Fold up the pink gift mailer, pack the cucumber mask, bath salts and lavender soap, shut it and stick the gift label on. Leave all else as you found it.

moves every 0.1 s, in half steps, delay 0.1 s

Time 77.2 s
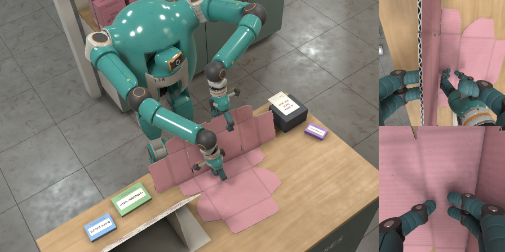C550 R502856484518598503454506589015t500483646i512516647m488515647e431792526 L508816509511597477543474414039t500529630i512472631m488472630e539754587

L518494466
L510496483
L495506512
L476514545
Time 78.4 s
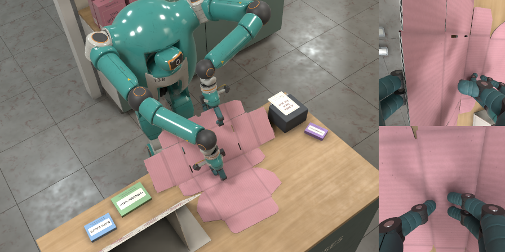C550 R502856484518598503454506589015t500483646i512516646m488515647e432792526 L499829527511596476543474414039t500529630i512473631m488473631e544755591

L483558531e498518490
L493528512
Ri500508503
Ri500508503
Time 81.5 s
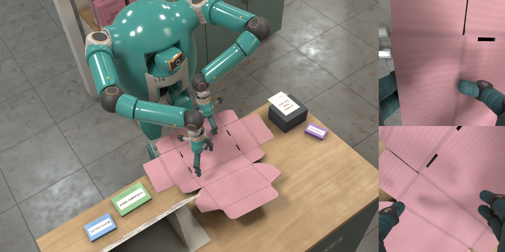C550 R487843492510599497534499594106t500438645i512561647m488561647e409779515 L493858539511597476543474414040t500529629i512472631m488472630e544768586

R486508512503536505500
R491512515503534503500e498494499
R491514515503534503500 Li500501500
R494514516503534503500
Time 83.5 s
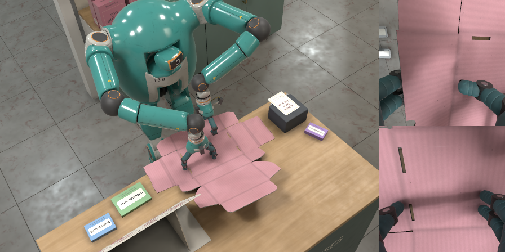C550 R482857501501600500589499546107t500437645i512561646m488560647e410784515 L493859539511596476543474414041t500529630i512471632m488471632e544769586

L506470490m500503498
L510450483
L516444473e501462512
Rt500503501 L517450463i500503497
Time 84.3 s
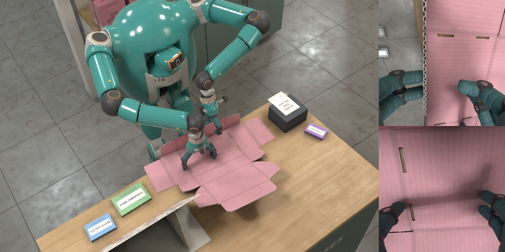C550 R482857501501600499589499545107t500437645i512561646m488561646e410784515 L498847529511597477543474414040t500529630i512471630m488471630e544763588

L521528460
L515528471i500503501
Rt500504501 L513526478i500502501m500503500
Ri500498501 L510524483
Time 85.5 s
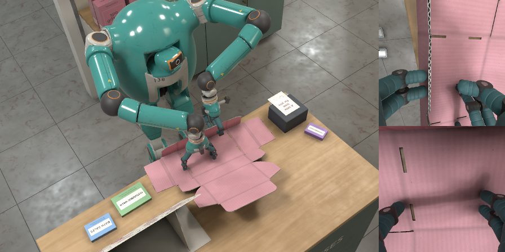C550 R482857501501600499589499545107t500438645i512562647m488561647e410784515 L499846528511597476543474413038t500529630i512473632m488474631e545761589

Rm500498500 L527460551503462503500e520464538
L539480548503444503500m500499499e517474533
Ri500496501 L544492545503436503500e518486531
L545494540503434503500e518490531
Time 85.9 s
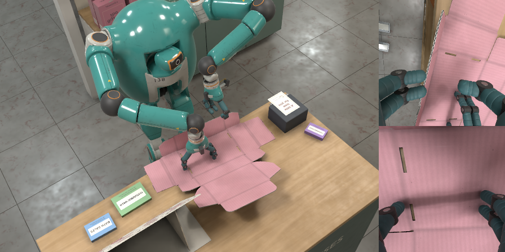C550 R482857501501600499589499545107t500437645i512562647m488561646e410784515 L504836542515597480565475428039t500529630i512472631m488473631e550754597

L545498540503434503500e518492531
L545498540503434503500e519494532
Rm500498501 L545498540503434503500e521496534
Rt500506501i500496501 L545498540503434503500e521496536
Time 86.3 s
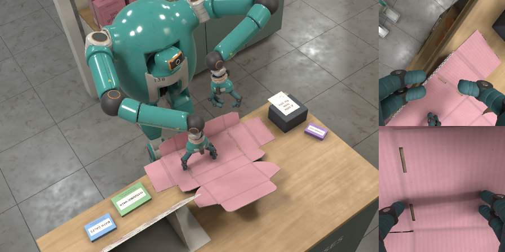C550 R482857501501600500589499545107t500437645i512561646m488561646e410784515 L514835551520598491592478468039t500529630i512472631m488472631e554752604

L545500540503434503500e522498538
L545498538501434504500e521498544
Ri500495501 L547496540501434504500e520500547
Rt500506502 L544498536503440503500e519500545
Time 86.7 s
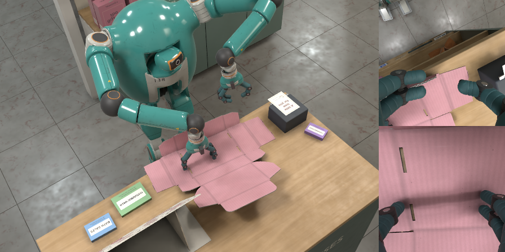C550 R482857501501600500589499545107t500437645i512562646m488561646e409784515 L522835560519598500598481510039t500529630i512472631m488472631e559752613

L526502522502462501500
hold
Rm500498501 L501500498
Rt500507501
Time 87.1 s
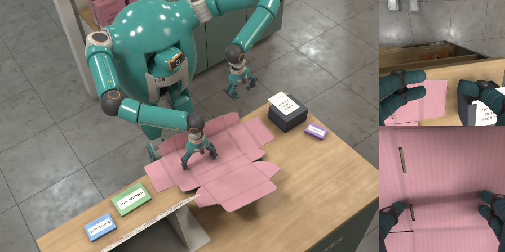C550 R482857501501600499589499545107t500437646i512561646m488561647e409784515 L529834567515599507588483544039t500529630i512472631m488472631e561752619

hold
Rt500507501i500495501 Lt500505505i500494505m500494505
Lt500519515i500480514m500480514
Lt500535516i500465515m500465515
Lt500534510i500462509m500462509
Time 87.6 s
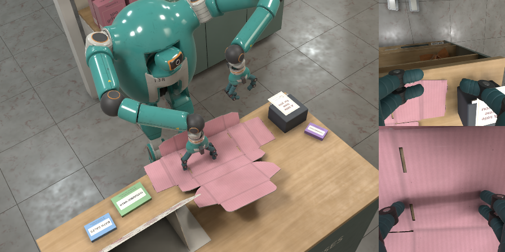C550 R482857501501600499589499545107t500437645i512561646m488561647e409784515 L529834567516599507588483543054t500536637i512465638m488465638e561752619

Rt500508501 Lt500527501
Ri500494501
Rm500497500 Lm500497500
Rm500497501 Li500499500
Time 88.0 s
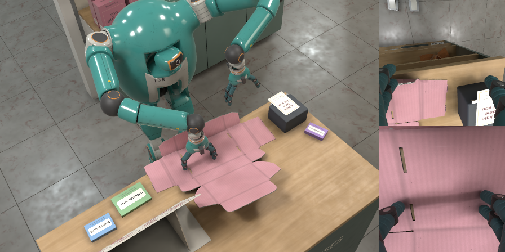C550 R482857501501600499589499545106t500438645i512561646m488561647e409784515 L529834567516598507588483543126t500574645i512426647m488426647e561752619

Rt500508502 L500508498500496502500t500496500i500504500m500505500
L497540505500484502500t500494500i500505500m500505500
Rm500496501 L497572511500474500500i500505500m500504500
L500580502500472500500t500498501i500501500
Ri500494502 L509568485500476500500t500493502i500505501m500505501
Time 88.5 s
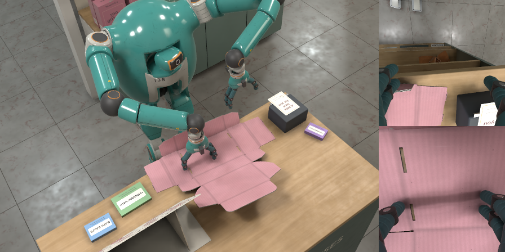C550 R482857501501600499589499545106t500438645i512561646m488561647e410784515 L529842568514599509583483553121t500569645i512431647m488431647e562755617

L520548466t500499501i500501500m500501500
L527526452t500495501i500505501m500504501e491514473
L527508444499502502500t500503499i500499499m500498499e490506476
Rt500509502 L524500440497508503500
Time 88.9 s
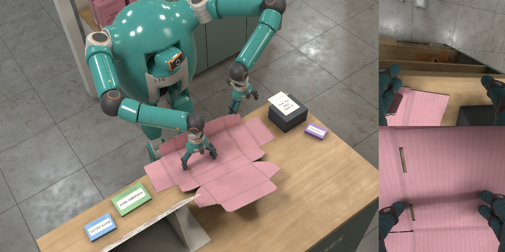C550 R482857501501600499589499545106t500438646i512561647m488561647e410784515 L532853562513599511577483561114t500566647i512434647m488434647e561761611

Rt500509501 L517498438495516505500
L507494436494522508500m500498499
L493496440494524510500i500499500
Ri500494501 L479500441495524512500m500497499
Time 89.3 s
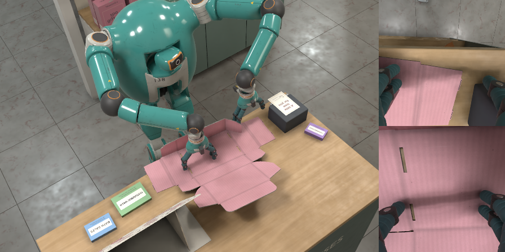C550 R482857501501600500589499545106t500438645i512561647m488561647e409784515 L536852549510599506584488553118t500568646i512433646m488434647e560764607

L465502451496514509500
L453502462497504505500e477502467
L447504476m500499500e476496469
L446506489m500501500
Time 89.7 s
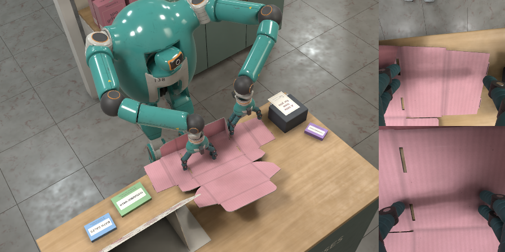C550 R482857501501600500589499545106t500438645i512561647m488561647e409784515 L528852539504600503590495543119t500568646i512434647m488431646e556766600

L455510501500500500500
Rt500509502 L466508504i500497499
L483506504
L498498500i500497499
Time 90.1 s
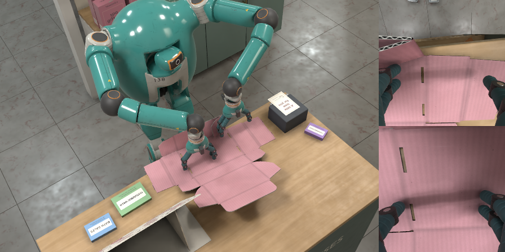C550 R482857501501600499589499545106t500438645i512561647m488561647e410784515 L518853538505600502590495543118t500569646i512434647m488432646e552766595

L528476495i500497499
L551450491
L552430495
L543422499i500501500e510462532
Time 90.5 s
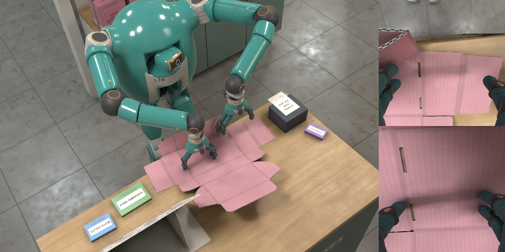C550 R482857501501600499589499545106t500438646i512561647m488561647e410784515 L521849538504600502590495543119t500569646i512432646m488432646e554764598

L551424497e508464531
L567432489499500502500e510476531
L579452470491496513500
L581476453482490525500
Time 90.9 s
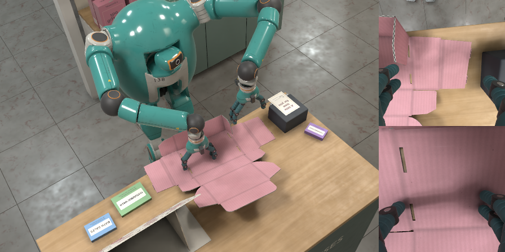C550 R482857501501600499589499545106t500438646i512561647m488561647e410784515 L532832538504600501590496543119t500569646i512432646m488432646e557757606

L560498442473484540500
Ri500493501 L531510436465482548500
Rt500509501 L517514436461480549500
L509516438461480549500e524558521
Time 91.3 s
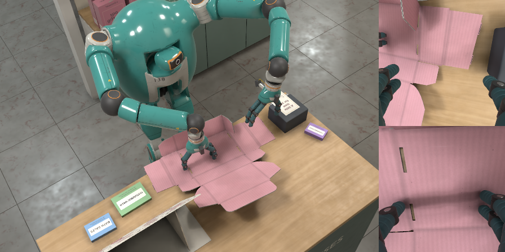C550 R482857501501600499589499545106t500438646i512561647m488561647e410784515 L546828526477595481582529550119t500569646i512432646m488432646e562765611

L507516438459480552500e518566516
L507520438461480551500e513580511
Ri500494502 L507520438461482549500e505596505
L504534443466484544500e497616497
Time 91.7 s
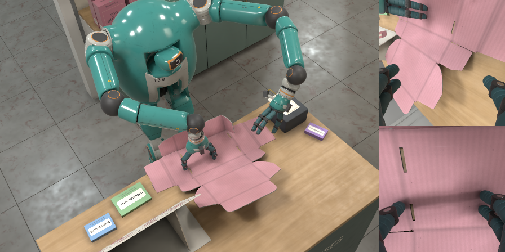C550 R482857501501600499589499545105t500438645i512561646m488561646e409784515 L548830512450571450555570545119t500569646i512432646m488432646e566780614

L503550456477488531500e487610491
L498564469488492517500e480590485
L481548474
L463526474
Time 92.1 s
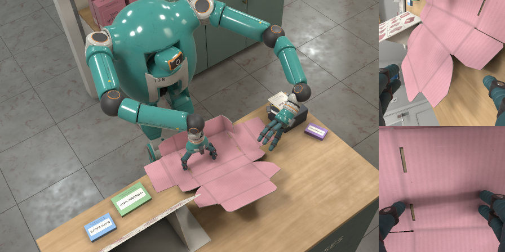C550 R482857501501600500589499545105t500439645i512561647m488561647e409784515 L548840502441547435532588535119t500569646i512432646m488432646e563802612

L455506485500500500500
L456488497
Rt500508502 L462474512
L466464519t500499500
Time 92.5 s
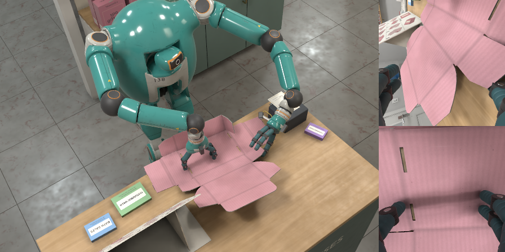C550 R482857501501600500589499545105t500439645i512561647m488561647e410784515 L540841499441547434532588534120t500569646i512432646m488432646e562804611

L463464518
Ri500494501 L457470511
L450480498t500499500e504476499
L448490488e499482486
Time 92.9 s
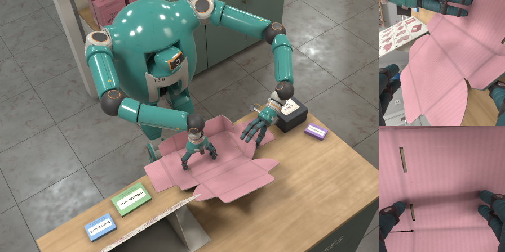C550 R482857501501600500589499545105t500438646i512561647m488561647e410784515 L531833503441547434532588534120t500569645i512432646m488432646e566799616

L446502481e492494477
L449516476e487504472
L458526473t500499500
Rm500498501 L465532474
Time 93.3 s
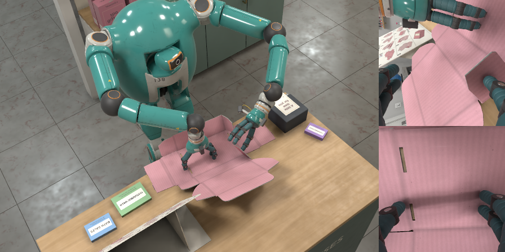C550 R482857501501600499589499545105t500438646i512560647m488560647e410784515 L520833500441547434532588534119t500569645i512432646m488432646e564797612

L476536477t500499500
Rt500508501i500495501 L485532481
L495520487
L501502496
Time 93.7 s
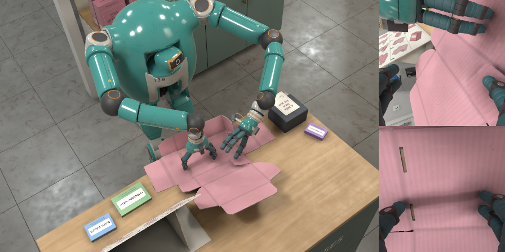C550 R482857501501600499589499545105t500438646i512561647m488561647e410784515 L513840495441547434532588534118t500568645i512432646m488432646e561801606

L514472507
Rt500507501 L527446518
Rm500498500 L539444531t500501500e526462539
L549460545502500500500e529466548
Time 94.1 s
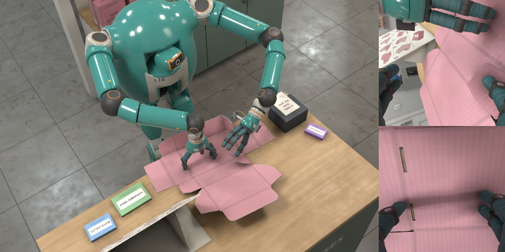C550 R482857501501600499589499545105t500439645i512561647m488561647e409784515 L516834497441547434532588534118t500567645i512432646m488432646e563798609

L563474562508500490500e530458563
L571486577512498483500e528444571
Rt500507502 L569494592517492477500
Rt500506502m500498501 L560506598519484479500
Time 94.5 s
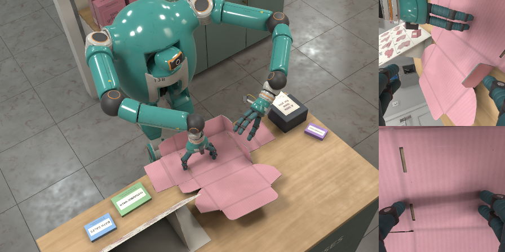C550 R482857501501600500589499545105t500438645i512561646m488561646e410784515 L529827511446554436538584538119t500568645i512432646m488432646e569788622

L538514592513472486500
L512520581507464496500
Rt500506501 L500518574505462503500
L498518565503464505500
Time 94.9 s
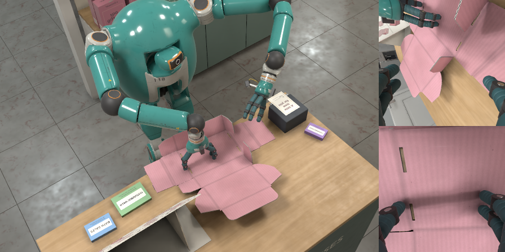C550 R482857501501600499589499545105t500438646i512560647m488560647e410784515 L538830531465565433537576554119t500568645i512432646m488432646e572775641

L495516555501470506500
Rm500499501 L494516551500470506500
L494516549501470504500
Ri500496502 L497510536501476504500e499516535
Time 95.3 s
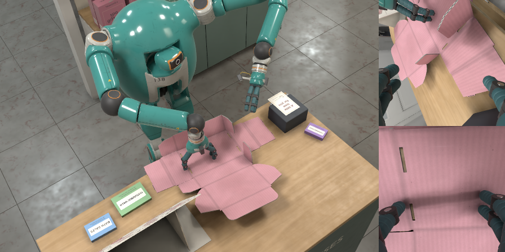C550 R482857501501600499589499545105t500438646i512560647m488560647e410784515 L537833545480564426520577561119t500568645i512432646m488432646e571770654

Rt500505501 L500506515e501512520
Ri500496501 Le501502504
Rm500499500
L501502498500500500500
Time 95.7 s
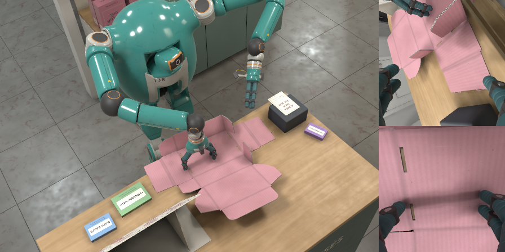C550 R482857501501600500589499545105t500438646i512560647m488561647e409784515 L536834550487564424512577563119t500568645i512432646m488432646e570771659

hold
Rt500504501
R500506500t500497500i500504501m500507500 L502506500494498501500
R504474499t500495500i500505501m500508500 L501514506482496502500
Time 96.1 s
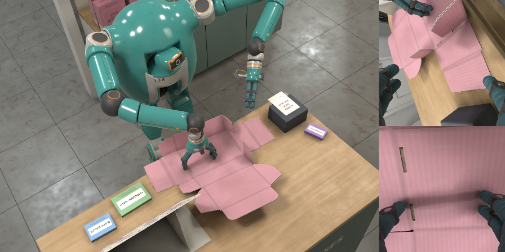C550 R482857501501600499589499545105t500438646i512560647m488560647e410784515 L536834550487564424512577563119t500568645i512432646m488432646e570771659

R513450493498498500500t500493500i500506501m500508500 L500518515476494502500e499540535
R526442479491500496500i500504500m500502500 L496518517474494502500e498548533
R534458471488500495500i500502499m500499500 L494522518472496505500
R541486459486500493500 L494526516472496505500
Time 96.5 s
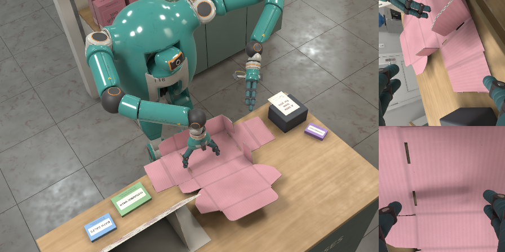C550 R485848498502600497589500545119t500432646i512567648m488569647e411779516 L536836551489551415509586550119t500568645i512432646m488432646e570778665

R548494447479500491500 L498522515472494503500
R550502446479502489500 L496522516470494503500
R547508451481502488500 L496522517472494505500
R533522467486500493500 L501514512484496502500
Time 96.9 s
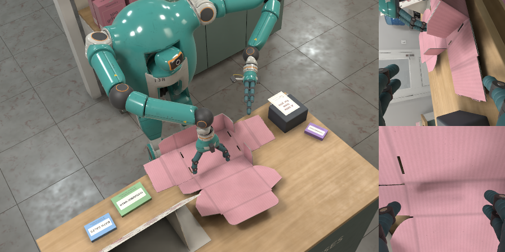C550 R495845488508598484589500545119t500432646i512567647m488567647e419780519 L535840555491531405505595531119t500568645i512432646m488432646e568794673

R516538483491500498500e516516506
R504544493e507516502
R501540498500500498500e502520501 L500504500500500500500
R500536500
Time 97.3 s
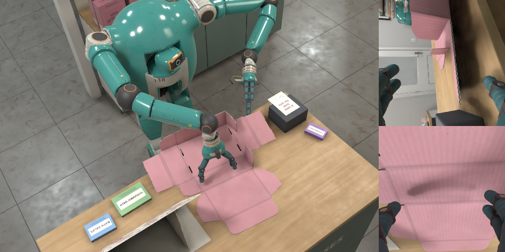C550 R500852483511597477590501545119t500432646i512567647m488567647e424784520 L535842556492524403503597524119t500568645i512432646m488432646e566802678

R498538500 L498506499
R498526500 L490506478
R500516500 L485504456500502500500
L482502445498504500500e512522443
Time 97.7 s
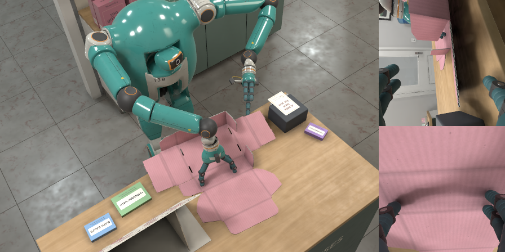C550 R500857483513596477590499545119t500432646i512568646m488567647e423787521 L534842554492524403503597524119t500568645i512432646m488432646e566803676

L480502445
Ri500498501 L480502445500504500500
R500508502 L481504451500504500500
R500486502t500501500 L490502469
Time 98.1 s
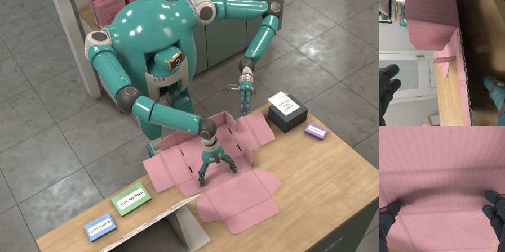C550 R500857483514596477589498545119t500431646i512568646m488567647e423787521 L530842543489523403504597522119t500568645i512432646m488432646e568808663

R499458504 L497500488
R495436514501500504500
R485440529505500505500i500501500
R474464552515500509500
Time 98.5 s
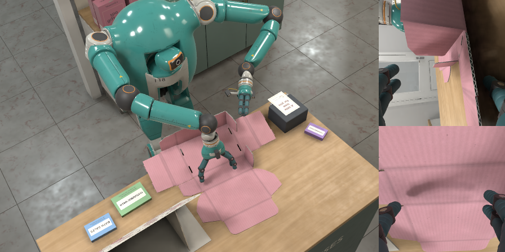C550 R500849484512597477589499545118t500432646i512567647m488567647e422782520 L528842538489522403504597522119t500568645i512432646m488432646e569810659

R465482573519500510500t500499500e472474486
R461492582521500511500e470480487
R460498580521500511500e472490488
R467520566519500510500e482508492
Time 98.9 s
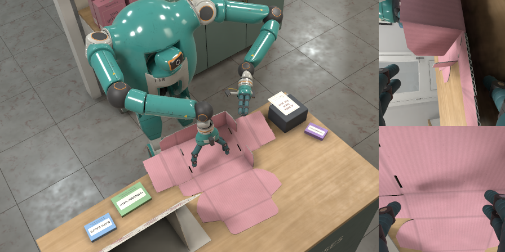C550 R492844499505599489589500545119t500431646i512568647m488567647e416777517 L528843539489523403504597522119t500568645i512432646m488432646e569810659

R475546550514500507500e488524495
R486558526509500504500e497530497
R496558507
R500550502
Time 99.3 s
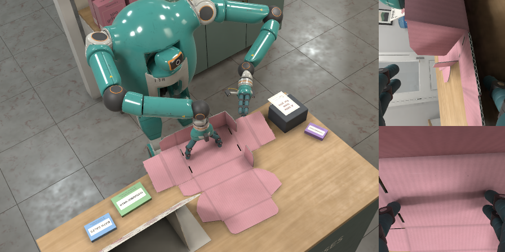C550 R487851510501600499589500545119t500431646i512568647m488567647e413780516 L528842539489522403504597522119t500568645i512432646m488432646e569810659

R500538500i500499500 L500496498499500502500
R500524500 L499480490500502508500
Rt500501500 L499466482504504516500
L493460473504506516500
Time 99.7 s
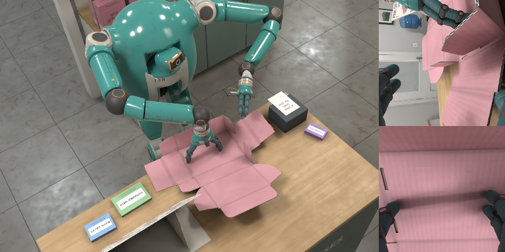C550 R487858510501600500589499545120t500430645i512568647m488567647e413784516 L528841538487522403501598522120t500570645i512432646m488432646e569810659

R498514499500500502500t500502500i500499500 L484460469501506514500t500498501
Ri500498500 L474466469501506512500t500496502
L466474473503506512500
R498514500t500503501 L477486483502504508500t500495502
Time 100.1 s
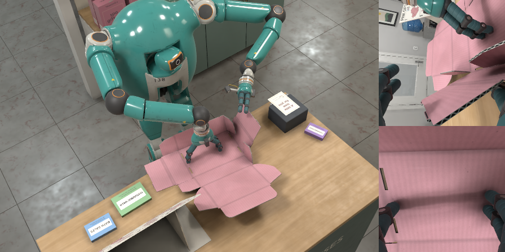C550 R487858510501600500589499545120t500430645i512568646m488567646e413784516 L525833532481522404492597524122t500572645i512432646m488432646e571804652

Lt500495501
L515510509499498496500
Ri500499501 L532520519498496490500t500496501
Rt500504502 L531530525497494488500
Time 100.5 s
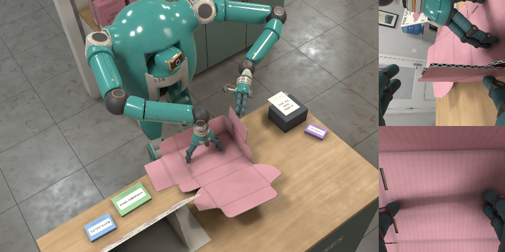C550 R487858510501600499589499545120t500430645i512567646m488567646e413784516 L523832531479523405491596525118t500567646i512432646m488432646e571804651

L528534530497492488500e493516537
L543518541499490490500t500501500e496488550
L563496552502490491500t500502499
Rt500504501 L570488559502492493500t500503499
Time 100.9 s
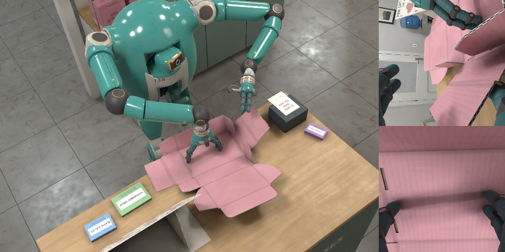C550 R487858510501600500589499545120t500431645i512568646m488568646e414784516 L529837537485523404497597523116t500566647i512432646m488432646e570805660

Ri500498501 L568482557504492491500
L556454542509494487500
Rt500505501 L538428521513498484500
L519430503513500486500
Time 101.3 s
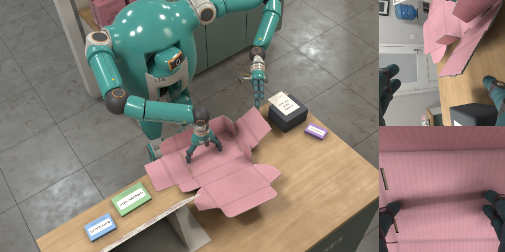C550 R487858510501600500589499545120t500431645i512568647m488568646e413784516 L545831550494528404504596527119t500568646i512432646m488432646e569789673

L505444495512502489500
Rm500499501 L499450490510504491500
L499452490510504491500
R498512500 L497454488512504491500
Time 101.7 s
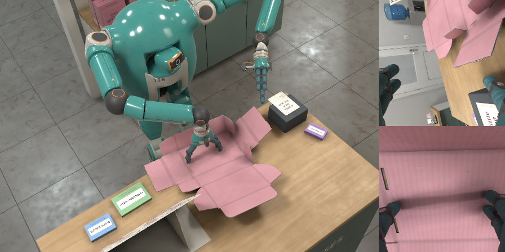C550 R487858510501600500589499545120t500431645i512568647m488568646e413784516 L547818550496536407513593536119t500568646i512432646m488432646e567770672

R497502497i500497501 L490470486514506490500
R498490492 L483486482515510492500
R499476490m500498500 L478494479516514492500
R500468492t500499500i500499500 L476494479516514492500
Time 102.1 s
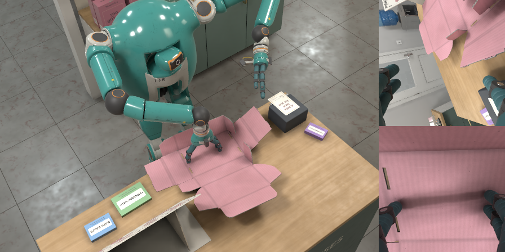C550 R487857509500600500589500545116t500434646i512567647m488568647e413784516 L545811548494546411521588544119t500568646i512432646m488432646e567766670

R498470492t500497499i500501499 L475494482516514492500
R497460488t500497499i500502499 L468496471524520488500
R496440483m500501500 L451500455535530483500
R479426474t500499500e479456497 L436506444544538479500
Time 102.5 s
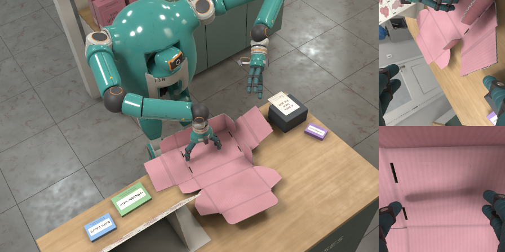C550 R486849507500600499589500545116t500433646i512566647m488566647e412780516 L539810543488558420533579552119t500568646i512432646m488432646e570769660

R455424470 L431510441546538476500
R431428470 L430516441547538474500
R412436471 L430524441547538472500
R403442475 L431530441545536472500
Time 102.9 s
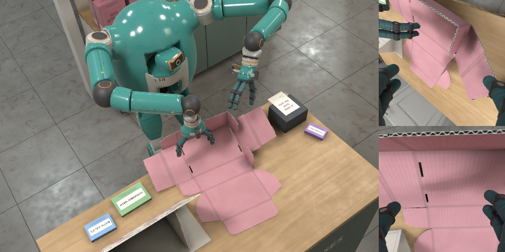C550 R480834502500600499589500545118t500432646i512567647m488568647e403771514 L526811532481581444557555561119t500568646i512432646m488432646e569773626

R400444480500500502500e407464501 L433534440545536472500
R399456501499500504500 L434544442545534472500
R401474533496500509500 L434560442541532473500
R404490559495500514500 L443582453530524480500
